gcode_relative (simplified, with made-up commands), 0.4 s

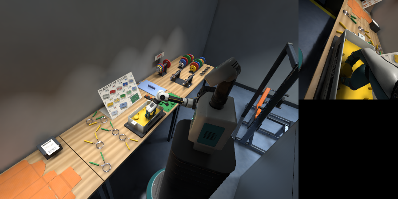R 385 -291 77, 3 3 -100, 56 83 4, 36, tips 15 21 124, 24 73 125, 6 71 125, -10 43 56, -22 42 51. Base. Camera 155 633 1099, 20 -73 -65, -95 -31 5

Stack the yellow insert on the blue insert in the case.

G91 G1 X-0.2 Y-0.1 Z-2.0 A0.0 B0.0 C0.0 S22.9
M100 (thumb) -3.6 -38.7 14.3
M100 (index) 2.6 20.5 6.1
M100 (middle) 0.5 17.5 7.7
